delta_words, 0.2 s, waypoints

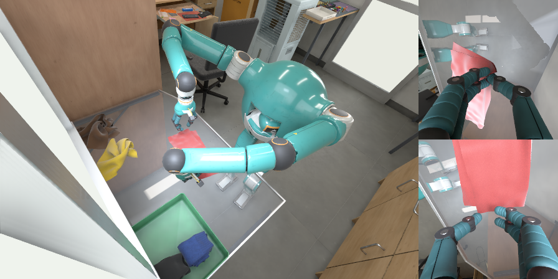R -30 682 613, 0 100 0, -88 0 -47, 22, tips 0 -20 145, 12 19 147, -12 19 147. L 28 711 386, 29 90 33, -69 43 -58, 0, tips 0 6 146, 12 -5 147, -12 -3 147. Base. Camera 1574, 9 78 62, 99 -12 0

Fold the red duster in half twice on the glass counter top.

R right 3 down 25 near 1 tipaway 0 open 1t500500500i500500500m500500500 L right 0 open 1t500475486i500519491m500520490 B500500500
